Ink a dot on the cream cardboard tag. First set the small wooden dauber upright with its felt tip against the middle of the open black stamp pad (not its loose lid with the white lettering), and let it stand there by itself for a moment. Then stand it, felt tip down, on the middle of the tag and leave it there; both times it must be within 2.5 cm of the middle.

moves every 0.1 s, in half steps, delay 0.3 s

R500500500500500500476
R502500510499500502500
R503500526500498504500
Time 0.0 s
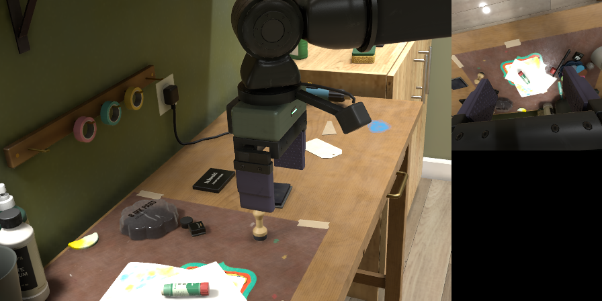C526 R507583398500600500457500410094e531535401

R505500549500496509500
R508500571501496512500
R511498587502494514500
R512498595502494514500
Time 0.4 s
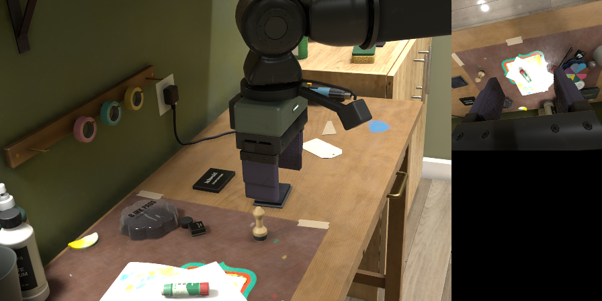C526 R507583402498600500458499409070e533535403

R511496596504494515500
R511496596506494516500
R511494596507494517500
R513494597510494516500
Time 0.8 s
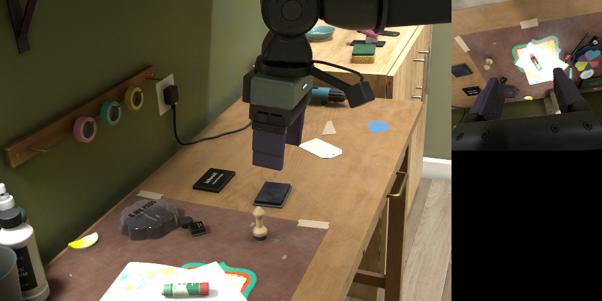C526 R509583421487599500462495407070e540535418

R512494595511494514500
R511494592511496514500
R509494578510496511500
R506494556508498506500
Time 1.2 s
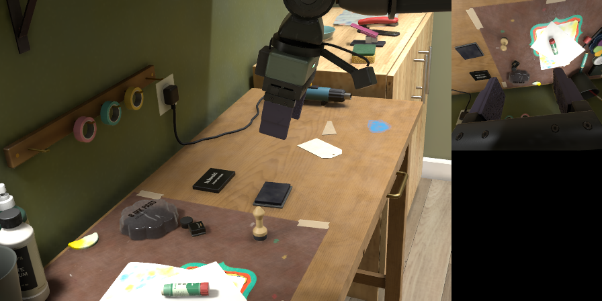C526 R512582443475597505468496405070e548535434

R503496530505500503500
R501498512
hold
hold
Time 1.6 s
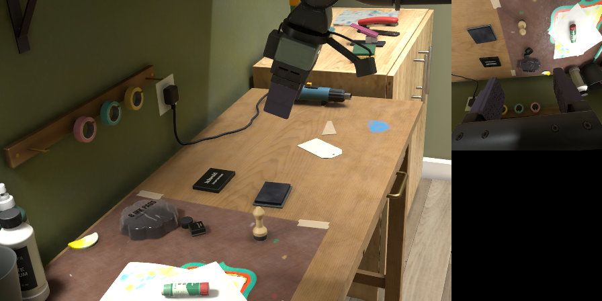C526 R514581457468594509470500405070e553535445

hold
R500504500
R500510500e500512500
R500520500e500520500
R500532500e500532500
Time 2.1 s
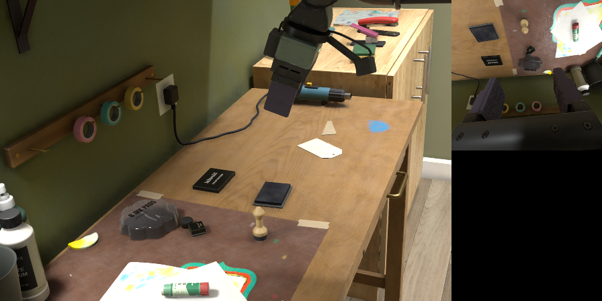C526 R514581458468594510470500405070e553535446

R500542500e500540500
R500550500e497544501
R500556500e495544502
R500556500e497544501
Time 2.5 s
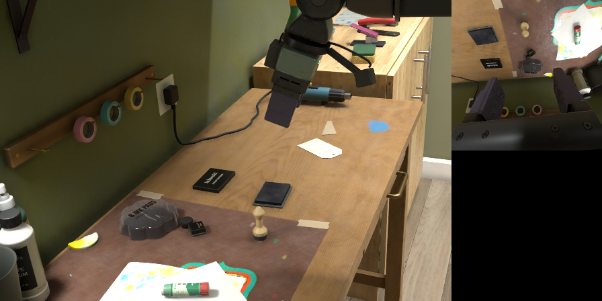C526 R514586458468594510470500405070e553539446

R500556500e497544501
R500554500e500542500
R500556500e500542500
R500554500e500542500
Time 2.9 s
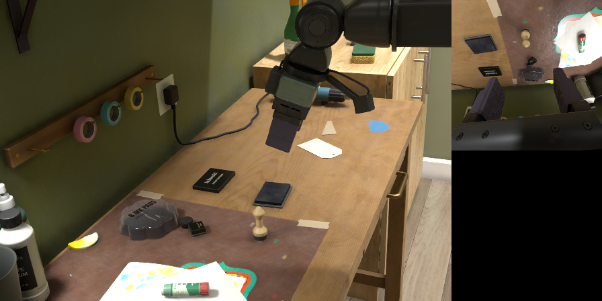C526 R514596458469595510470500405070e553549446

R500554500e500544500
R500554500e500544500
R500556500e499542502
R500556500e500544500
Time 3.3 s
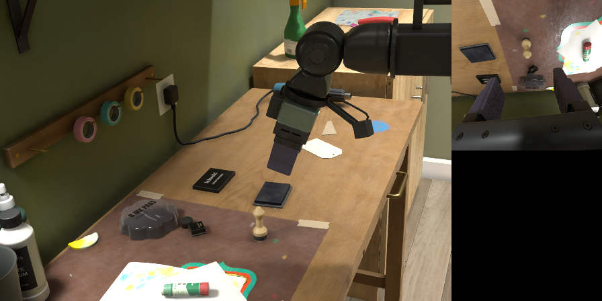C526 R514606458469595510470500405070e553559446

R500554500e500544500
R500554500e500544500
R500556500e500544500
R500554500e500542500
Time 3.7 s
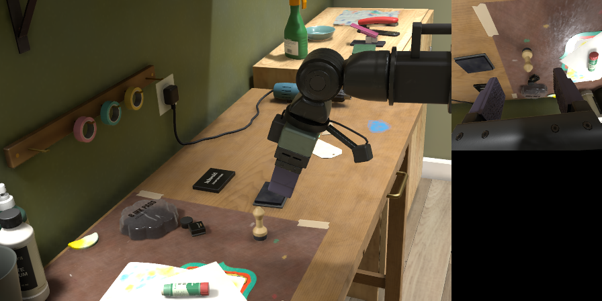C526 R514616458469595510470500405070e553569446

R500554500e500542500
R500554500e500542500
R500548500e503542499
R500540500e505542498
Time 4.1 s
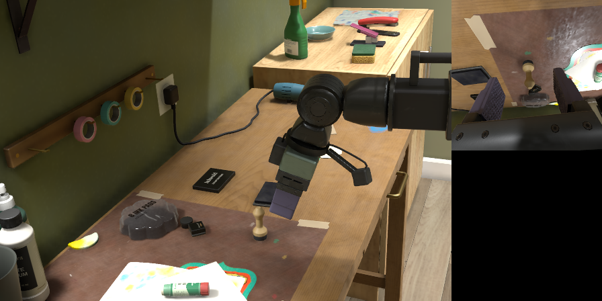C526 R514626458469595510470500405070e553579446

R500528500e504528500
R500512500e502512501
hold
hold
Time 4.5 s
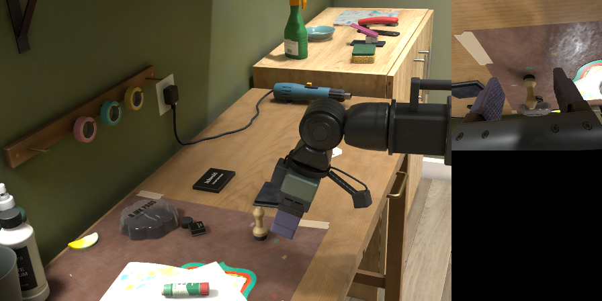C526 R514636458468594510470500405070e553589446

R492500503
R484500506
R472500509
R463500513
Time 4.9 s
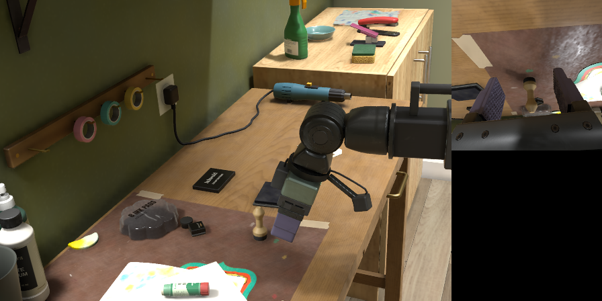C526 R514636458468594510470500405070e553590446

R457500515
R458500513
R468500511
R479500508
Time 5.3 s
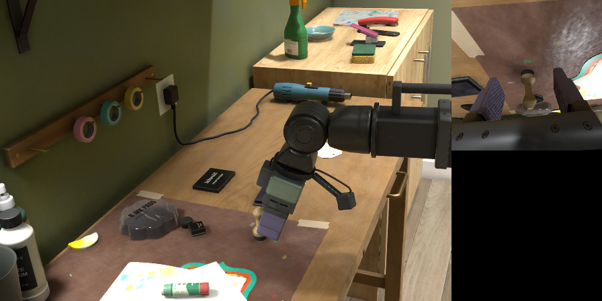C526 R507636461468594510470500405070e547590448

hold
R497500501
R500500500499500502460
R500500500499500502460
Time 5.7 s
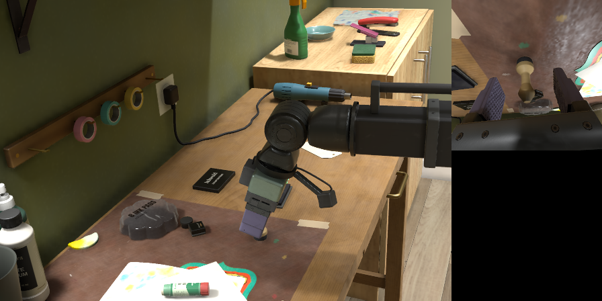C526 R501636463468594510470500405070e540590450

R500500500500500500460
hold
R500500500500500500460
R500500500500500500463
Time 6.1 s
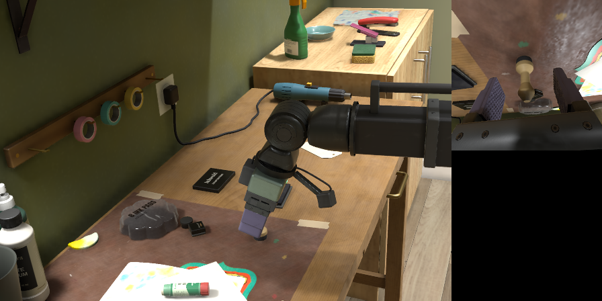C526 R501636463468594510470500405070e540590450

hold
hold
hold
hold
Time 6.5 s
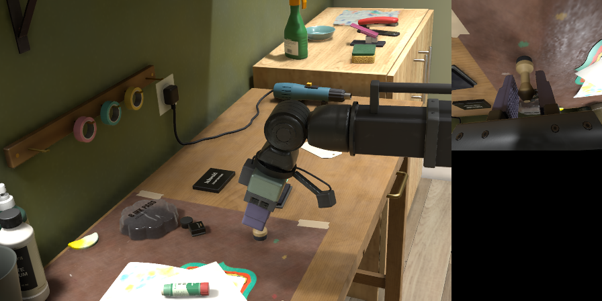C526 R501636463468594510470500405021e540590450

R500500500500500500493
R500500500500500500504
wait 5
R500496500
R500482500e502482501
R500466500e502466501
R500458500e502458501
R500462500e503462499
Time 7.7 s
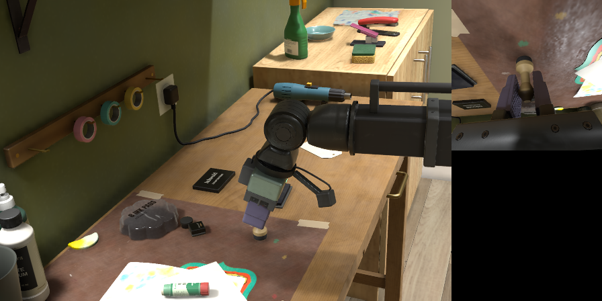C526 R501635463468594510470500405020e540590450

R500476500e503478499
hold
hold
R500502500
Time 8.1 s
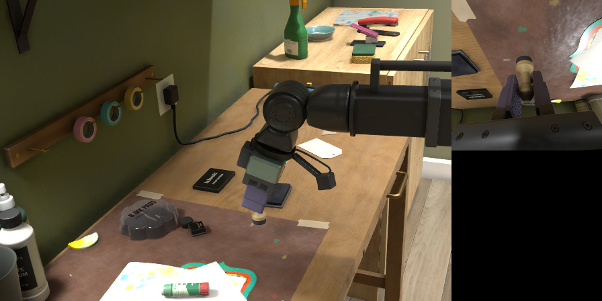C526 R501627463468594510470500405020e540582450

hold
hold
R504500515500502500500
R509500533500506500500
R513500555500510500500
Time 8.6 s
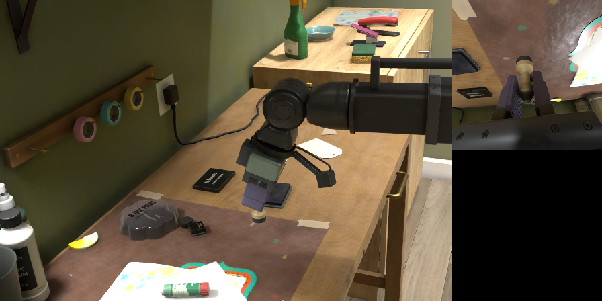C526 R501627463468594510470500405020e540581450

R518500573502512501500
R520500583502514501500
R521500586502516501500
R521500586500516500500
